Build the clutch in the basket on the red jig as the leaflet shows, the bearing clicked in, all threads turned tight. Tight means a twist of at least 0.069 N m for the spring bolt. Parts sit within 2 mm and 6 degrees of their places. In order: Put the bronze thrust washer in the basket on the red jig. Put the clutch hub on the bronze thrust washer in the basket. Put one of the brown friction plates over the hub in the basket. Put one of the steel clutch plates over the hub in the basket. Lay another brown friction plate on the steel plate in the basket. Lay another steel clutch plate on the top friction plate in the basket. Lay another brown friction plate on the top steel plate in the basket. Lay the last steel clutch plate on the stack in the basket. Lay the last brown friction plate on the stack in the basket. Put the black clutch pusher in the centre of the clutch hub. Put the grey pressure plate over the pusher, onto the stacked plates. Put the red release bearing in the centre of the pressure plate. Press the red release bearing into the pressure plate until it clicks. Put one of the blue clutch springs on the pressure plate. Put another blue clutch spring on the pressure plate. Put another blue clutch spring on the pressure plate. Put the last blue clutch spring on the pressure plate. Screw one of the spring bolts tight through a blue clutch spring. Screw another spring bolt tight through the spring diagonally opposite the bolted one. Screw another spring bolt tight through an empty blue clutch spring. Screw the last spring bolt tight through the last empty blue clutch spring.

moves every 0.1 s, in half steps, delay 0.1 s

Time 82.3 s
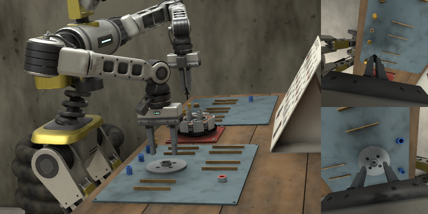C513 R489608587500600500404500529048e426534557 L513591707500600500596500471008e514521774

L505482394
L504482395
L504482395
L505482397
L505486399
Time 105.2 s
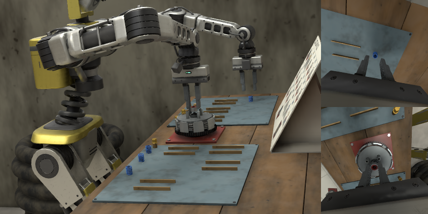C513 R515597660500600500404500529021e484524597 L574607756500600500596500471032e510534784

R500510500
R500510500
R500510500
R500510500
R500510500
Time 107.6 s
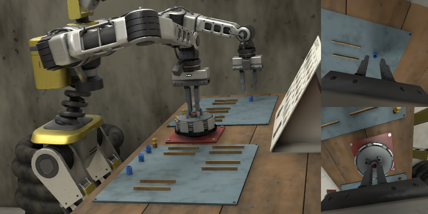C513 R515599660500600500404500529013e484525597 L574607756500600500596500471032e510534784

R500514500
R500516500
R500518500
R500524500
R500530500
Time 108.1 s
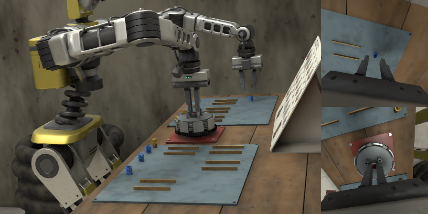C513 R515600660501600500404501529013e484526598 L574607756500600500596500471032e510534784

hold
hold
R500520500 L506514497
R500510500 L506524497
R500500500 L504528499
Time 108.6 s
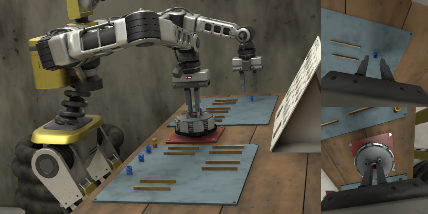C513 R515600660500600500404500529013e484526598 L574609755500600500596500471032e510535783

R500492500 L503524500
R500490500 L501518499
L500514500
hold
hold
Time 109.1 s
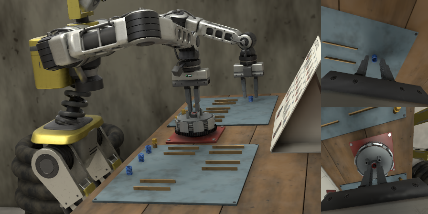C513 R515599660500600500404500529013e484526597 L575614755500600500596500471032e511537782

L500500500500500500479
hold
hold
hold
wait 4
R499480499 L499480499
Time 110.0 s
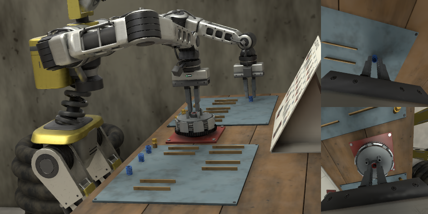C513 R515599660500600500404500529013e484526597 L575614755500600500596500471016e511537782

R493464490 L493460490
R477472464 L477458461e496474504
R461492434500500500519 L461470431
R449506417 L452476414
R445512413e435498423 L448480410
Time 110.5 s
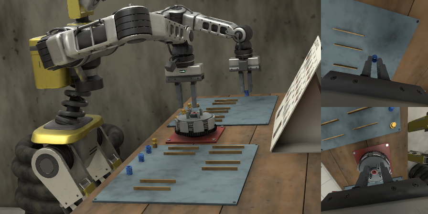C513 R507594648500600501404500529032e475523585 L567605742500600500596500471016e510532783

R445512413 L446482409
R445512413 L446480409
R445514413 L446480409
R445514413 L446482409e522482463
R445512413 L446482409e525478454
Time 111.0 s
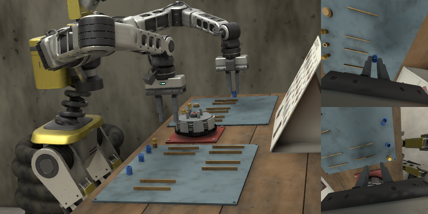C513 R491598624501600501404500529032e452525565 L552600717500600500596500471016e514528776

R445512413 L446482409e526480447
R445512413 L445482408
R445514413 L445482408
R445514413499500501500 L446480409
R445512413 L448480410
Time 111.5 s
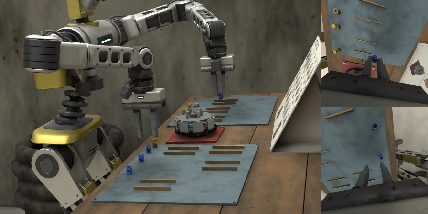C513 R476601599500600501404500529032e419533556 L537594691500600500596500471016e521523760

R445512413 L448482410e516480421
R449514420 L446482409
R464520443 L448482410
R481526468 L452488417
R493518487 L468506444
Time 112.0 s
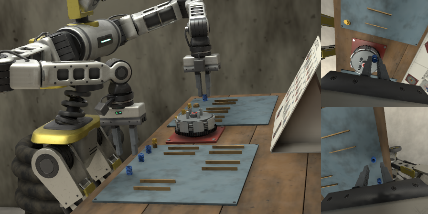C513 R465606582500600501404500529032e397541560 L522590667500600500596500471016e524519737

L483520472
L494516492
L500506497
hold
hold
hold
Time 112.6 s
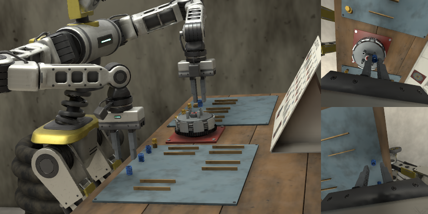C513 R464607581500600500404500529032e396541560 L520593663500600500596500471016e524521733

L499504501
L500506500
L500510500
L500510500
L500510500
L500510500
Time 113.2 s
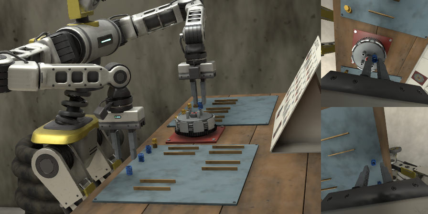C513 R464607581500600500404500529032e396541560 L520595663500600500596500471016e525522733

L500512500
L500512500
L500510500
L500510500
L500512500
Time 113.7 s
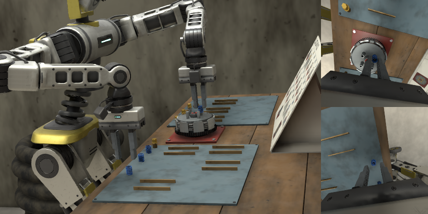C513 R464607581500600500404500529032e396541560 L520598663500600500596500471016e525524732

L500512500
hold
hold
R504518499 L500500500500500500510
R507534498 L500500500500500500508
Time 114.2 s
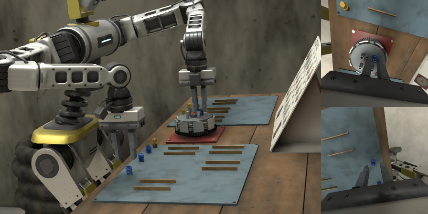C513 R465607581500600500404500529032e397541559 L520599663500600500596500471021e525525732

R504534499
R500524500 L500500500
R499512501
hold
hold
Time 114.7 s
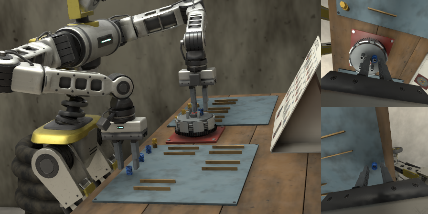C513 R465614581500600500404500529032e399540559 L520600663500600500596500471024e525525732

R500500500500500500479
hold
hold
hold
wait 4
R501480501 L501480501
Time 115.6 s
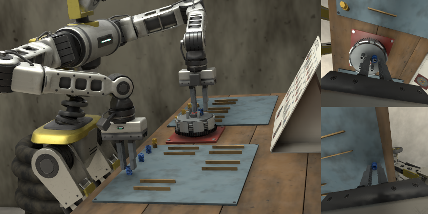C513 R465614581500600500404500529016e399540559 L520600663500600500596500471024e525525732

R506460508 L500462508
R525458532 L495470540500494500500e495474540
R542468557 L494488572500486500504
R554474574 L494502592501482501500
R556476583e612462494 L493510599501482501500
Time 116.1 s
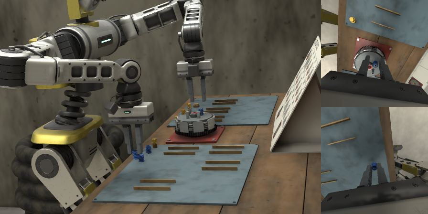C513 R473605592500600500404500529016e412537557 L519594677500600500598500479028e524520746

R558478584e616458504 L493514602500480500500
R559478582e618462516 L492512603500480500500
R559480582 L492512603501482501500
R559480582 L493514602501482501500
R559480582 L493514602501482499500
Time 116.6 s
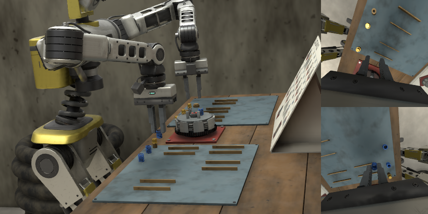C513 R490599615500600500404500529016e445527562 L517598705500600500600500498028e514523775

R558478584 L493512602501480499500
R556478583e589480558 L490512602501480501500
R558478581e582478565 L492512603501482501500
R559478582e576482571 L495514601500482500500
R559480582 L493516593500482500500
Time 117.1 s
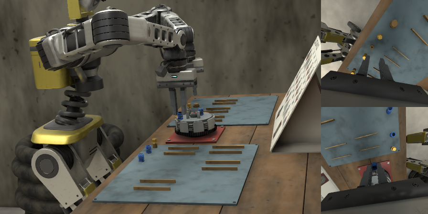C513 R506593639499600500404500529016e469522579 L515601734500600499599500516028e490534801

R556480580 L494520567503486500500
R551486571 L496524535503492500500
R536504549 L500516514
R519520524
R507516507
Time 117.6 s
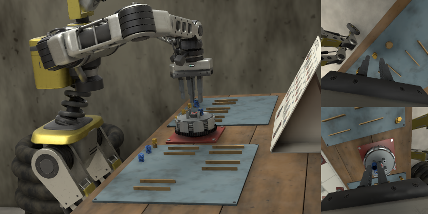C513 R517592655500600500404500529016e481523594 L514606744500600500597500522028e480539806

hold
hold
hold
R500502500
R500504500
R499508499
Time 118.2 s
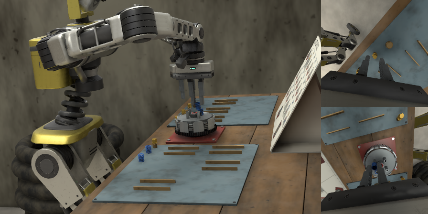C513 R518593655500600500404500529016e482523594 L514605743500600500597500522028e480539806

R499510499
R500510500
R500510500
R500510500
R500508500
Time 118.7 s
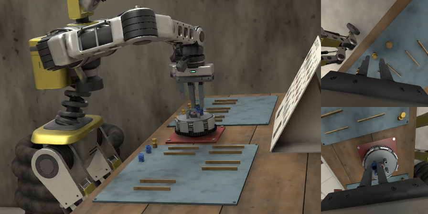C513 R518596655500600500404500529016e482525594 L514605743500600500597500522028e480539806

R500508500
R499510501
R499510501
R500510500
R500510500
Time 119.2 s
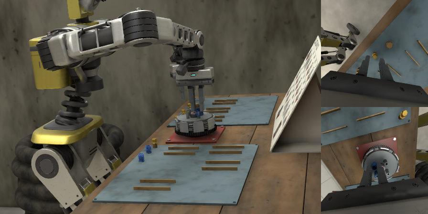C513 R517598655500600500404500529016e482526594 L514605743500600500597500522028e480539806

R500510500
hold
R500502500
hold
hold
R501500499
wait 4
R500502500500500500510
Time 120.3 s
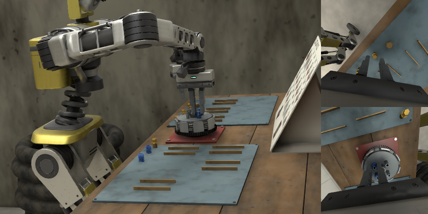C513 R518600655500600500404500529016e483527594 L514605743500600500597500522028e480539806

R500502500500500500508
hold
hold
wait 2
R500488500
R500470500
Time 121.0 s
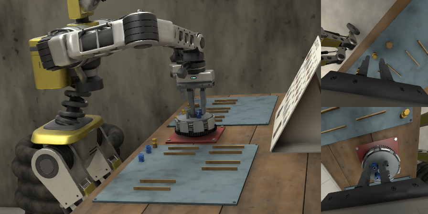C513 R518600655500600500404500529024e482526594 L514605743500600500597500522028e480539806

R487466490
R464476474
R444492457500500500508
R431510447e454492441
R427520443e448496441
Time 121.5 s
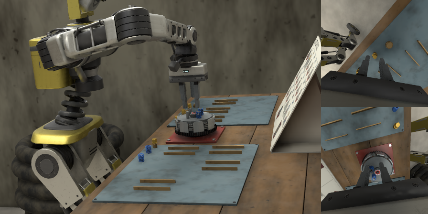C513 R509594648500600500404500529032e474523584 L514605743500600500597500522028e480539806

R424522443
R423522442
R423522442
R424524443
R428524445
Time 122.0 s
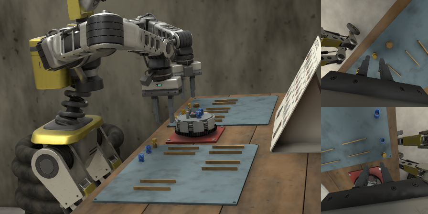C513 R487600632500600500404500529032e456526567 L514605743500600500597500522028e480539806

R443526456
R466528475
R486524489
R496512496e501498501
Re504494504
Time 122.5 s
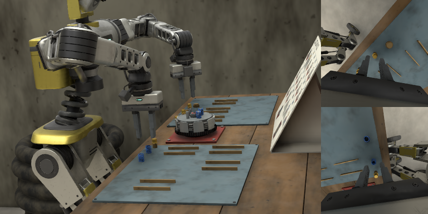C513 R476607624500600500404500529032e446529562 L514605743500600500597500522028e480539806

hold
hold
R503516500
R506534500
R506534500
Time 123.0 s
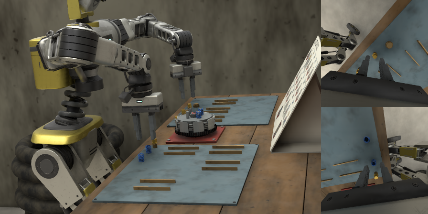C513 R477610624500600500404500529032e448531563 L514605743500600500597500522028e480539806

R501524501
R500514500
hold
hold
R500498500500500500479
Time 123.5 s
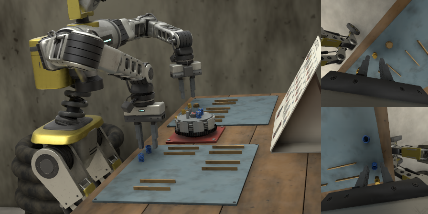C513 R477614624500600500404500529032e449533563 L514605743500600500597500522028e480539806

hold
hold
hold
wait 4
R500480500
R500458500
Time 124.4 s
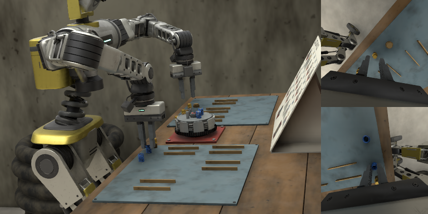C513 R477614624500600500404500529016e448532563 L514605743500600500597500522028e480539806

R503442506
R512438514
R533448535e544462529
R556462557
R566470570
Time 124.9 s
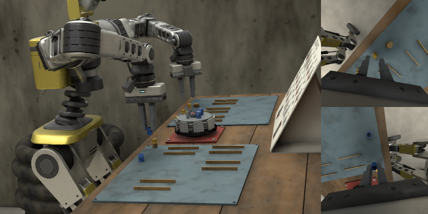C513 R483599629500600500404500529016e456523568 L514605743500600500597500522028e480539806

R568472574
R568472574
R569474572
R566476570e556486571
R560482564
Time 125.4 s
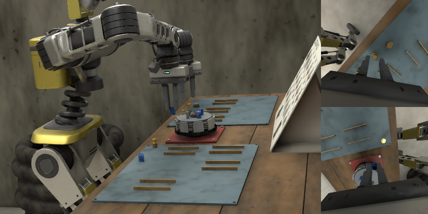C513 R502591649499600500404499529016e476519587 L514605743500600501597500522028e480539806

R542502543
R519520521
R506518506
hold
hold
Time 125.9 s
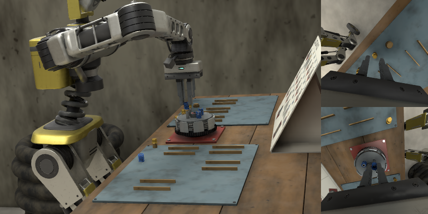C513 R509593658500600500404500529016e481521593 L514605743500600500597500522028e480539806

hold
R500502500
R500504500
R500508500
R500510500
R500510500
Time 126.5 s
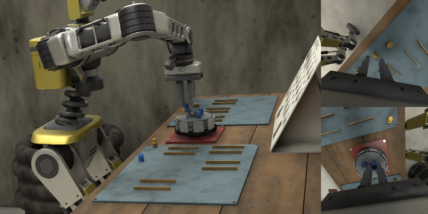C513 R509594657500600500404500529016e481522593 L514605743500600500597500522028e480539806

R500508500
R500508500
R500510500
R500510500
R500510500
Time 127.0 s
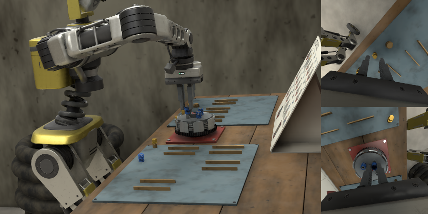C513 R509597657500600500404500529016e481523594 L514605743500600500597500522028e480539806

R500510500
R500508500
R500508500
R500510500
R500508500
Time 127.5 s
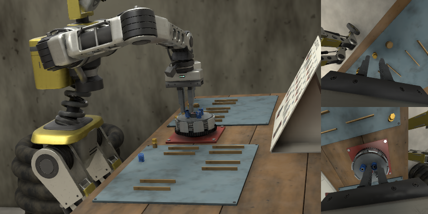C513 R509599657500600500404500529016e482524594 L514605743500600500597500522028e480539806

hold
hold
R500500500500500500510
R500500500500500500508
hold
hold
